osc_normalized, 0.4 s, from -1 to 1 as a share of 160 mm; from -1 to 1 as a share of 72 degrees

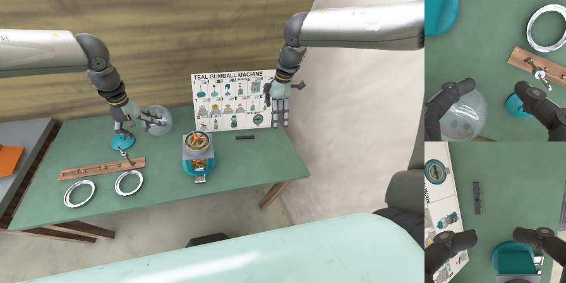R 593 -348 265, 1 0 -100, -100 2 -1, 35, tips 0 -28 129, 23 99 132, 0 26 131, -23 103 129. L 577 206 253, 0 -2 -100, -34 94 -2, 43, tips 0 31 145, 23 -101 131, 0 -30 146, -23 -100 131. Base. Camera 126 -13 727, 59 -10 -80, -17 -99 0

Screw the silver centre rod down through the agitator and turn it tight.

[0.000, 0.003, 0.001, 0.000, 0.000, 0.000, 0.43, 0.000, 0.000, 0.000, 0.000, 0.000, 0.000, 0.000, 0.000, 0.000, 0.000, 0.000, 0.000, 0.053, 0.523, -0.105, 0.007, -0.001, -0.026, 0.30, 0.000, 0.000, 0.000, 0.000, 0.000, 0.000, 0.000, 0.000, 0.000, 0.000, 0.000, 0.000, 0.000, 0.000, 0.000]
